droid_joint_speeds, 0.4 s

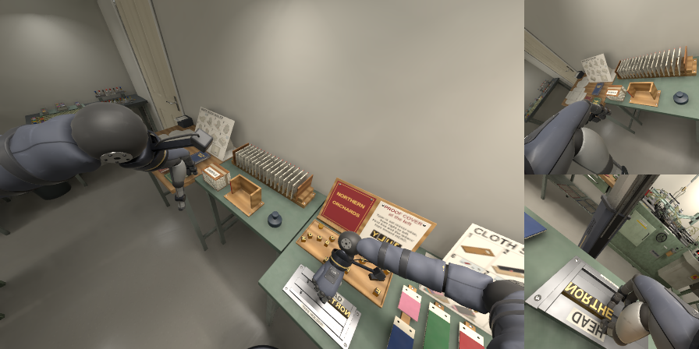R joints 28 56 -65 97 93 -72 -105, 311 -248 895, 0 0 -100, -67 75 0, 9, tips 15 29 124, 16 62 125, 7 45 62, -10 43 56, -22 41 51. L joints 98 48 -74 129 72 -97 77, 458 144 1320, 0 0 -100, -100 0 0, 96, tips 15 12 123, 21 -106 124, 4 -106 125, -13 -107 122, -28 -104 102. Torso joints 896. Base. Camera 135 -8 1617, 76 -7 -65, -10 -100 0

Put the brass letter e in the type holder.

[0.00, 0.00, 0.00, 0.01, 0.00, 0.00, 0.00, 0.85, 0.000, -0.003, 0.000, -0.001, 0.008, -0.001, 0.000, 0.000, 0.000, 0.000, 0.000, 0.000, 0.000, 0.000, 0.000, 0.00, 0.00, 0.00, 0.00, 0.00, 0.00, 0.00, 0.00, 0.000, 0.000, 0.000, 0.000, 0.000, 0.000, 0.000, 0.000, 0.000, 0.000, 0.000, 0.000, 0.000, 0.000, 0.000, 0.000, 0.000, 0.000, 0.000]
